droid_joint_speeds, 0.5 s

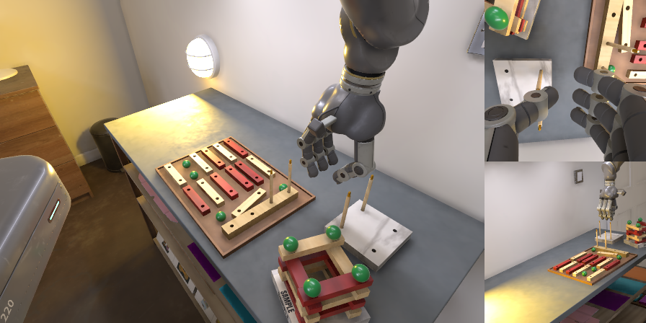R joints 1 42 23 95 -25 54 -105, 605 196 183, -5 12 -99, -42 90 13, 17, tips 0 -21 175, 30 19 178, 0 20 178, -30 19 178. Torso joints 848. Base. Camera 366 -195 531, 12 79 -60, 98 -20 -6

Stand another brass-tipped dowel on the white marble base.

[-0.28, -0.15, 0.02, 0.35, 0.05, -0.28, 0.48, 0.88, 0.000, 0.000, 0.000, 0.000, 0.000, 0.000, 0.000, 0.000, 0.000, 0.000, 0.000, 0.000, 0.000, 0.000, 0.000, 0.000]
